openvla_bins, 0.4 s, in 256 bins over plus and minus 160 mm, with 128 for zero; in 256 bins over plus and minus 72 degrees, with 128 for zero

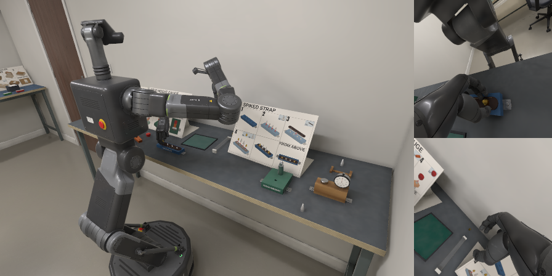R 64 -218 1292, 7 88 46, 36 -45 81, 47, tips 15 16 125, 24 78 125, 7 78 125, -10 41 66, -22 40 59. L -277 17 1453, 6 88 46, 14 -47 87, 22, tips 15 -28 125, 24 -65 125, 7 -65 125, -10 -40 66, -22 -40 59. Base. Camera 699, -7 -89 -45

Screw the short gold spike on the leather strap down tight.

128 128 128 128 128 128 126 128 128 128 128 128 128 128 128 128 128 128 128 128 128 128 128 128 128 123 59 93 60 128 128 128 128 128 128 128 128 128 128 128 128 128 128 128 128 128 128
